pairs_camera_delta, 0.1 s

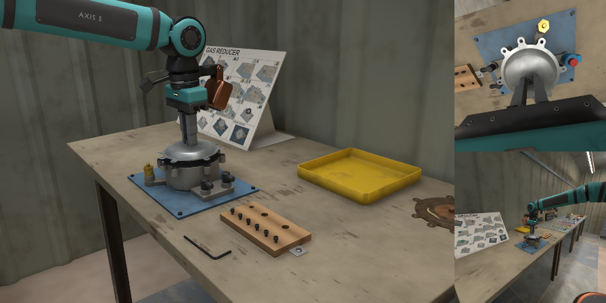R -86 -29 896, 5 94 34, -57 -25 78, 15. Base. Camera 383, -5 -94 -34

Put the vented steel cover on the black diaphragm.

position x=+0 y=+5 z=+2 rotation rx=+0.0 ry=+0.0 rz=+0.1 grip=-5 | base forward=+0 left=+0 turn_left=+0.0
